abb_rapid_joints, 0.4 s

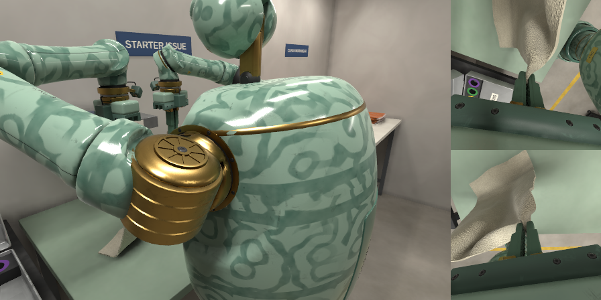R joints 115 46 -85 115 152 -125 117, 406 -189 343, 1 1 -100, -4 -100 -1, 5. L joints 120 17 -90 101 150 -113 28, 401 21 344, 0 1 -100, -100 7 0, 3. Torso joints 334. Base. Camera -122 458 554, 44 -84 -32, -89 -46 -1
T_ROB_R: MoveAbsJ [114.9,46.5,-84.9,115.4,152.4,-124.8,117.1], vmax, fine, tool0;
T_ROB_R: g_MoveTo 5.5;
T_ROB_L: MoveAbsJ [119.8,16.8,-90.4,101.1,149.7,-112.7,27.7], vmax, fine, tool0;
T_ROB_L: g_MoveTo 2.9;
Set_torso [334.2];
Set_base [0.0,0.0,0.0];

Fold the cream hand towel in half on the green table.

T_ROB_R: MoveAbsJ [115.0,46.4,-85.0,115.3,152.5,-124.8,117.1], vmax, fine, tool0;
T_ROB_R: g_MoveTo 6.9;
T_ROB_L: MoveAbsJ [119.8,16.8,-90.4,101.2,149.6,-112.7,27.8], vmax, fine, tool0;
T_ROB_L: g_MoveTo 0.7;
